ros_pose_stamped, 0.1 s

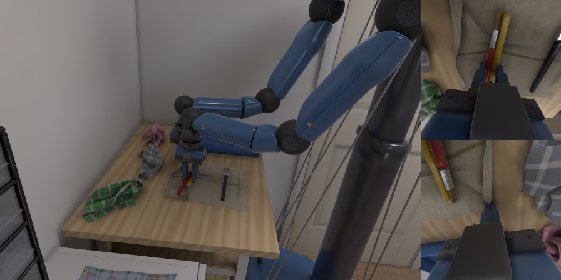R 550 -144 19, 0 0 -100, 99 -11 0, 1. L 514 0 25, 0 0 -100, -96 27 0, 26. Base. Camera 480 828 583, -3 -90 -44, -100 0 6
right_pose: {position: {x: 0.5501, y: -0.1439, z: 0.0185}, orientation: {x: 0.747, y: 0.665, z: -0.001, w: 0.001}}
right_gripper: {position: 0.0015}
left_pose: {position: {x: 0.5135, y: 0.0001, z: 0.0249}, orientation: {x: 0.603, y: -0.798, z: -0.001, w: 0.002}}
left_gripper: {position: 0.0259}
base: {forward: 0.0000, left: 0.0000, turn_left: 0.000}

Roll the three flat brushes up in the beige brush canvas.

right_pose: {position: {x: 0.5501, y: -0.1439, z: 0.0184}, orientation: {x: 0.746, y: 0.666, z: -0.001, w: 0.001}}
right_gripper: {position: 0.0000}
left_pose: {position: {x: 0.5082, y: -0.0137, z: 0.0256}, orientation: {x: 0.637, y: -0.771, z: -0.001, w: 0.002}}
left_gripper: {position: 0.0240}
base: {forward: -0.0001, left: 0.0000, turn_left: 0.000}
